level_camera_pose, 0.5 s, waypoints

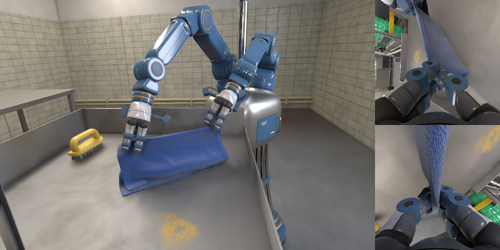R -162 238 552, -22 85 -47, 29 -40 -87, 0, tips 0 -13 116, 16 7 119, -17 7 119. L 71 220 652, -54 64 -54, 3 66 75, 0, tips 0 3 115, 17 -5 118, -20 -10 120. Camera 1275, -1 32 95, 100 4 0
R460560388478585453529460413000t500500500i500500500m500500500 L518555413446564446503566575000t500500500i500500500m500500500

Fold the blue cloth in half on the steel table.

R459562391478586454529461413000t500510494i499493496m501494497 L517557416446564446503566575000t500491494i498507496m505513494
